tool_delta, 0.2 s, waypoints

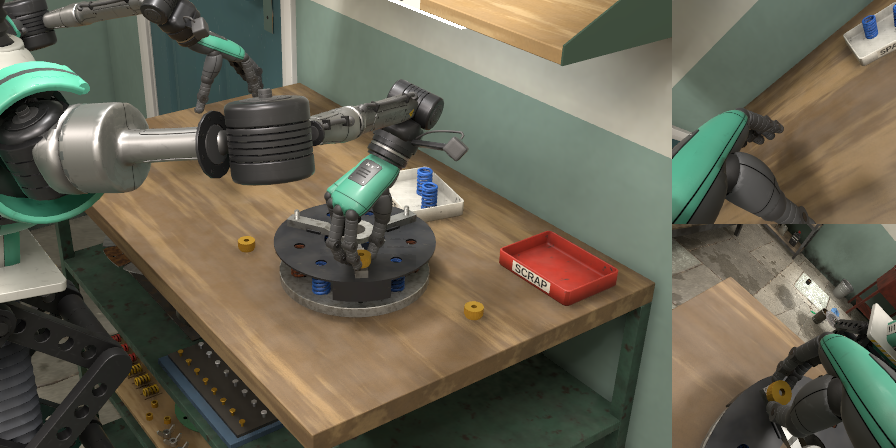R 35 700 1174, -1 100 -1, -77 -1 -64, 19, tips 16 29 124, 24 62 126, 6 63 125, -10 42 56, -22 41 51. L -190 647 1624, 1 100 0, -84 0 -55, 96, tips 15 12 123, 21 -106 124, 4 -106 125, -13 -107 122, -28 -104 102. Base. Camera 796, 0 48 87, 100 0 0

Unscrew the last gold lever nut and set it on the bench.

R499501498500501508487t500499500i500501500m500501500r500499501l501499501 L500500500499499500500 B500500500
